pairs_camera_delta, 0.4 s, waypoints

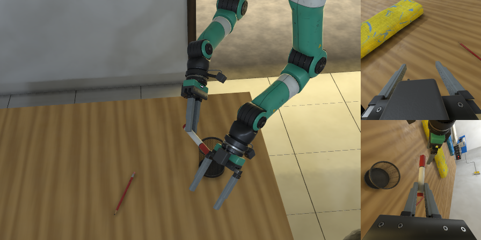R 31 25 1515, -11 96 -25, -55 -27 -79, 16. L 66 201 1391, -49 86 10, -68 -46 57, 80. Base. Camera 1176, -3 -76 -64

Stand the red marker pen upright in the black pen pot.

R: position x=+37 y=-36 z=-13 rotation rx=+8.1 ry=-51.9 rz=+15.3 grip=-15 | L: position x=+0 y=+0 z=+0 | base forward=+0 left=+0 turn_left=+0.0
